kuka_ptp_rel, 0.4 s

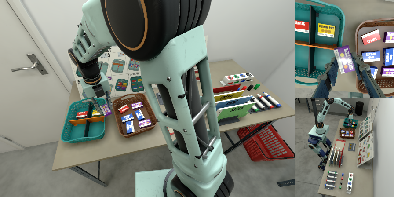R joints -38 23 3 103 -1 54 12, 390 305 117, -1 0 -100, 48 -88 0, 35. Torso joints 332. Base. Camera -2 128 616, 66 -6 -75, -9 -100 0

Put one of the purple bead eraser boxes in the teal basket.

PTP_REL {A1 -1.18, A2 0.25, A3 4.78, A4 -0.16, A5 -2.30, A6 -0.18, A7 -24.48}
GRIP(32.9)
